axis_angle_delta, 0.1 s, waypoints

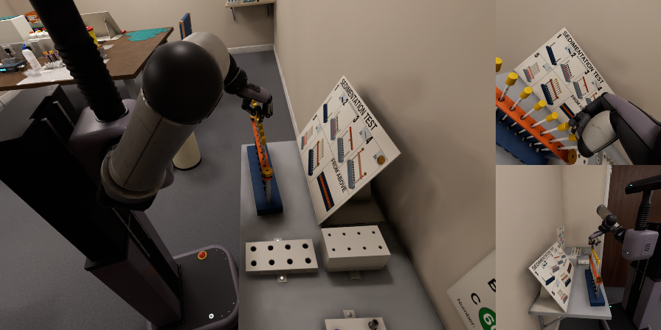R 390 5 1076, 0 0 -100, 97 -26 0, 0, tips 18 37 67, 15 41 105, 5 37 63, -8 34 56. Base. Camera 235 -548 1437, 14 73 -67, 96 -27 -9

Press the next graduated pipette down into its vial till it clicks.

position: -0.1 -0.4 -1.4; rotation: -0.26 0.12 0.96 0.5; thumb: 0.0 0.0 0.0; index: 0.0 -0.1 0.0; middle: 0.0 0.0 0.0; ring: 0.0 0.0 0.0
base: 0.0 0.0 0.0
